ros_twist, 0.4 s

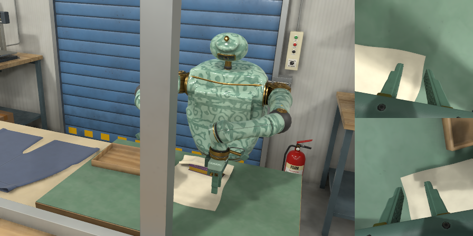R 631 -118 82, -2 0 -100, -100 0 2, 37. L 632 109 84, -1 0 -100, 100 -1 -1, 37. Base. Camera 1675 327 745, -88 -32 -36, -35 94 4

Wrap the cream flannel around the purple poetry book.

right_twist: {linear: {x: 0.008, y: 0.002, z: -0.010}, angular: {x: 0.00, y: 0.00, z: 0.00}}
right_gripper: {position: 0.037}
left_twist: {linear: {x: 0.006, y: -0.003, z: -0.013}, angular: {x: 0.00, y: 0.00, z: 0.00}}
left_gripper: {position: 0.037}
cmd_vel: {linear: {x: 0.000, y: 0.000}, angular: {z: 0.000}}
